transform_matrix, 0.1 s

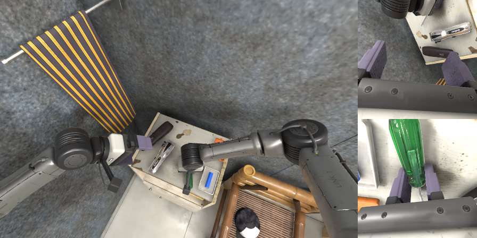R 401 -87 14, 0 0 -100, 16 99 0, 26. L 421 81 264, 9 -70 -71, -9 70 -71, 94. Base. Head -10 60. Camera 226 -12 767, 49 -9 -87, -17 -98 0
right matrix: -0.987 0.160 0.000 0.401 0.160 0.987 0.001 -0.087 0.001 0.001 -1.000 0.014; gripper: 0.026
left matrix: -0.992 -0.086 0.089 0.421 -0.123 0.702 -0.702 0.081 -0.002 -0.707 -0.707 0.264; gripper: 0.094
base: 0.000 0.000 0.000
head: -0.175 1.048

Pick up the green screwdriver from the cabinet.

right gripper: 0.000
